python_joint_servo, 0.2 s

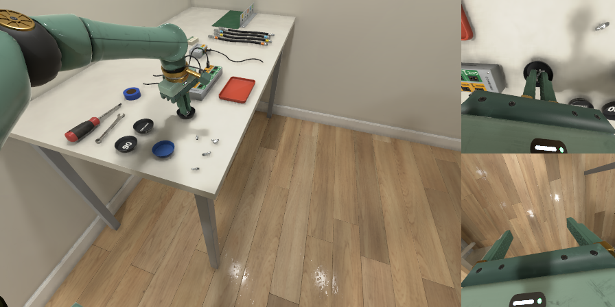R joints 112 54 -74 86 -145 145 155, 564 -355 208, 0 0 -100, 0 100 0, 110. L joints -63 143 55 57 131 -77 116, 683 381 25, 13 4 -99, -98 18 -12, 10. Torso joints 183. Camera 213 30 434, 63 26 -74, 38 -92 0
right.servo_j([1.962, 0.942, -1.291, 1.502, -2.535, 2.531, 2.713])
right.gripper.move(0.110)
left.servo_j([-1.106, 2.490, 0.966, 1.000, 2.280, -1.337, 2.031])
left.gripper.move(0.010)
torso.move(0.183)

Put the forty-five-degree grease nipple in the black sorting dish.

left.servo_j([-1.116, 2.492, 0.965, 0.994, 2.275, -1.325, 2.024])
left.gripper.move(0.000)
